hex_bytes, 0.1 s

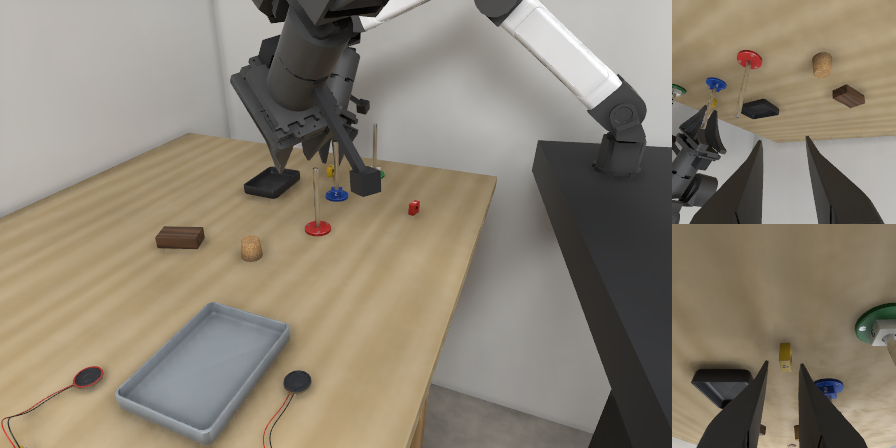R -14 333 851, -26 88 -39, 84 0 -55, 28. L -54 205 527, -33 70 64, -79 16 -59, 39. Camera 366, -1 49 87, 100 2 0

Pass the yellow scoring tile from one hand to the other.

8037FA82D8008008009FC8008008008008008007AB
